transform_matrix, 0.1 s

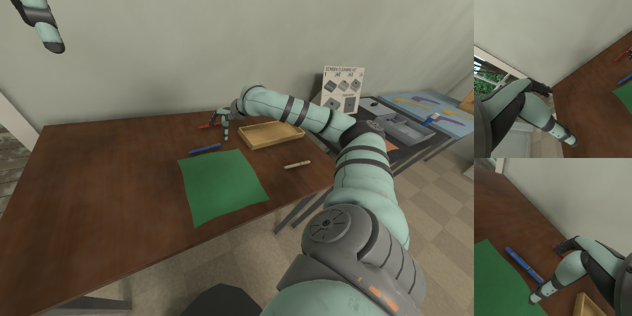R 552 -375 106, 5 16 -99, 100 -8 4, 81, tips 13 -10 103, 18 89 104, 3 90 105. L 464 -59 411, 0 0 -100, -100 0 0, 81, tips 13 10 103, 18 -89 104, 3 -90 105. Base. Head -43 35. Camera 187 -62 465, 44 -55 -71, -66 -74 17
right matrix: 0.073 0.996 0.049 0.552 0.984 -0.080 0.157 -0.375 0.160 0.037 -0.986 0.106; gripper: 0.081; thumb: 0.013 -0.010 0.103; index: 0.018 0.089 0.104; middle: 0.003 0.090 0.105
left matrix: 0.001 -1.000 -0.002 0.464 -1.000 -0.001 0.002 -0.059 -0.002 0.002 -1.000 0.411; gripper: 0.081; thumb: 0.013 0.010 0.103; index: 0.018 -0.089 0.104; middle: 0.003 -0.090 0.105
base: 0.000 0.000 0.000
head: -0.745 0.616

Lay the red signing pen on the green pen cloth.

right matrix: 0.104 0.991 0.088 0.574 0.988 -0.113 0.102 -0.387 0.111 0.076 -0.991 0.105
left matrix: 0.001 -1.000 -0.001 0.464 -1.000 -0.001 0.001 -0.059 -0.001 0.001 -1.000 0.411
